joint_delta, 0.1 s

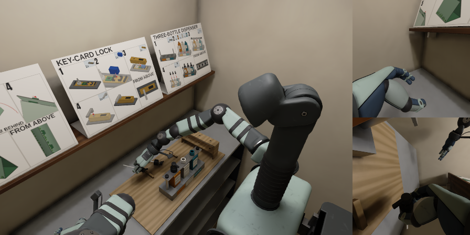R joints 105 21 45 77 -4 -22 -119, 615 -18 93, 49 20 -85, -19 97 12, 27, tips 13 17 105, 20 56 105, 5 57 106, -8 34 51. L joints 153 37 22 136 66 37 87, 496 343 225, 75 -17 -64, -21 -98 1, 47, tips 12 -9 104, 20 -69 105, 6 -69 105, -8 -34 55. Torso joints 749. Base. Camera 19 384 866, 54 -63 -56, -76 -65 -1

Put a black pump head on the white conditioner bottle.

R554575530585549504638485t501519495i499492498m500490496r500500499 L501500500500500499500501t500500500i500500500r500500499 B500500500
